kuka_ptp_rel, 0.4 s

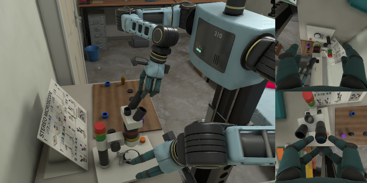R joints 87 22 -84 124 -105 98 23, 362 -9 350, 26 0 -96, -21 -98 -6, 35, tips 19 -26 130, 19 26 131, -19 12 127, -19 -11 127. L joints 116 79 -121 107 -57 67 25, 444 275 347, 6 -54 -84, 99 12 0, 112, tips 19 66 131, 19 -66 131, -19 -66 131, -19 66 131. Torso joints 857. Base. Camera 623 567 811, -29 -75 -59, -93 36 1

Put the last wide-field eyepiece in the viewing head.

R: PTP_REL {A1 4.10, A2 -0.18, A3 0.42, A4 1.11, A5 4.50, A6 -0.26, A7 1.84}
R: GRIP(39.4)
R: SET_thumb({thumb_x 0.0, thumb_y 3.1, thumb_z 1.0})
R: SET_index({index_x 0.0, index_y -1.9, index_z 0.3})
R: SET_middle({middle_x 0.0, middle_y 4.5, middle_z 1.9})
R: SET_ring({ring_x 0.0, ring_y -3.8, ring_z 1.9})
L: PTP_REL {A1 -0.82, A2 -0.08, A3 1.00, A4 -0.15, A5 -0.08, A6 0.21, A7 0.14}
SET_torso({t1 -0.9})
